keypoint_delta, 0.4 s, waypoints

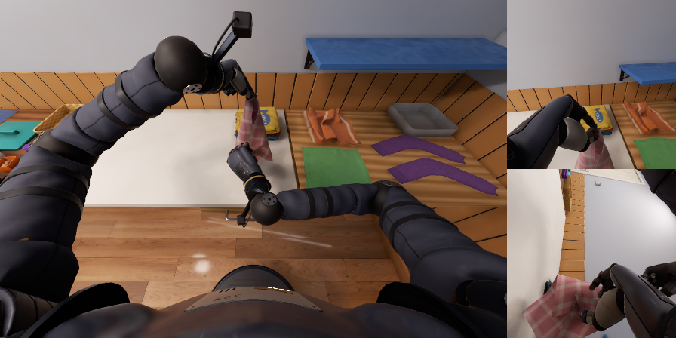R -22 409 363, 22 43 88, -83 -39 40, 22, tips 15 21 124, 15 73 125, 7 44 74, -10 40 66, -21 39 60. L -6 241 423, 56 79 24, 20 15 -97, 0, tips 15 -40 123, 17 -53 125, 6 -45 63, -10 -43 56, -22 -42 51. Base. Head 0 53. Camera 1378, 0 80 60, 100 0 0

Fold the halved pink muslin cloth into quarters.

R506508511503502499496498502t500500500m500500500r500500500l501500499 L501500500500501496498499504t501490496i502512495m500501500r500500500l500500500 B500500500
